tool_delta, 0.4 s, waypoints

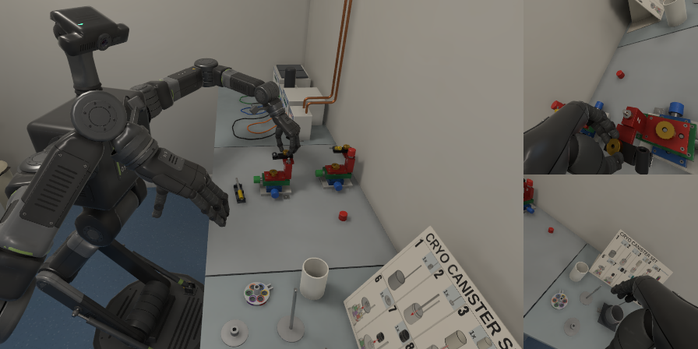R -124 388 437, 0 100 0, 100 0 3, 96, tips 15 -12 123, 21 106 124, 4 106 125, -13 107 122, -28 104 102. L 101 611 1043, 0 100 1, -81 -1 59, 18, tips 16 -31 124, 24 -64 125, 6 -65 125, -10 -41 57, -22 -41 52. Base. Camera 746, 1 57 82, 100 -2 0

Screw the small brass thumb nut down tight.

R500500500500500500500 L497500500500500581498t500500500i500500500m500500500r500500500l500500500 B500499500
